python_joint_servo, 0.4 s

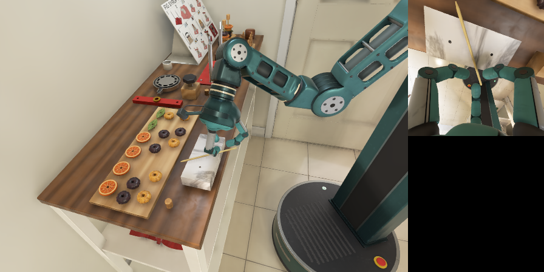R joints 16 28 96 36 -100 132, 540 -68 902, 0 0 -100, -69 -72 0, 28, tips 0 -22 137, 20 11 136, -19 11 137. Torso joints 666. Base. Camera 662 351 1356, -13 -72 -69, -97 24 -7
arm.servo_j([0.283, 0.491, 1.672, 0.620, -1.753, 2.300])
arm.gripper.move(0.028)
arm.move_thumb(0.000, -0.022, 0.137)
arm.move_index(0.020, 0.011, 0.136)
arm.move_middle(-0.019, 0.011, 0.137)
torso.move(0.666)
base.move(0.000, 0.000, 0.000)

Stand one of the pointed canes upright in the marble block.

arm.servo_j([0.289, 0.574, 1.518, 0.695, -1.800, 2.113])
arm.move_thumb(0.000, -0.023, 0.137)
arm.move_middle(-0.020, 0.011, 0.136)
